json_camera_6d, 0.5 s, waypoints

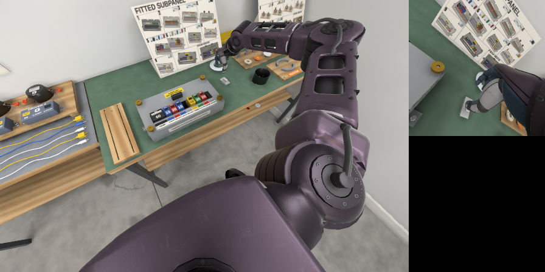R 76 -328 654, 0 48 88, -45 -79 43, 26, tips 12 12 104, 13 66 105, 6 37 62, -9 33 56, -18 33 50. Base. Camera 1374, 0 -47 -88
{"arm": {"position": [0.076, -0.328, 0.654], "rotation": [-0.894, 0.396, -0.210, -0.448, -0.786, 0.426], "gripper": 0.026, "thumb": [0.012, 0.012, 0.104], "index": [0.013, 0.066, 0.105], "middle": [0.006, 0.037, 0.062], "ring": [-0.009, 0.033, 0.056], "little": [-0.018, 0.033, 0.050]}, "base": [0.000, 0.000, 0.000]}

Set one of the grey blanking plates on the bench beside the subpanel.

{"arm": {"position": [0.112, -0.323, 0.700], "rotation": [-0.806, 0.524, -0.276, -0.592, -0.711, 0.379], "gripper": 0.027, "thumb": [0.011, 0.012, 0.104], "index": [0.013, 0.066, 0.105], "middle": [0.006, 0.037, 0.062], "ring": [-0.009, 0.033, 0.055], "little": [-0.018, 0.033, 0.049]}, "base": [0.000, 0.000, 0.000]}
